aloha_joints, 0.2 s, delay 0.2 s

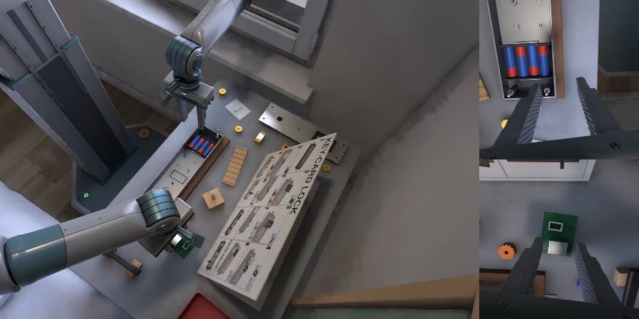R joints 41 34 -78 92 -131 75 -115, 507 -188 42, 0 0 -100, -10 -99 0, 46. L joints 43 36 -96 120 40 -81 6, 341 127 90, 0 -3 -100, -100 -10 0, 50. Torso joints 887. Base. Camera 704 -259 852, -20 41 -89, 85 52 5
[0.749, 0.627, -1.673, 2.102, 0.690, -1.416, 0.099, 0.39, 0.716, 0.588, -1.368, 1.603, -2.291, 1.313, -2.002, 0.36, 0.887, 0.000, 0.000, 0.000]

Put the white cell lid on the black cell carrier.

[0.474, 0.674, -1.448, 2.199, 0.521, -1.559, 0.892, 0.36, 0.717, 0.587, -1.368, 1.602, -2.291, 1.313, -2.002, 0.36, 0.888, 0.000, 0.000, 0.000]
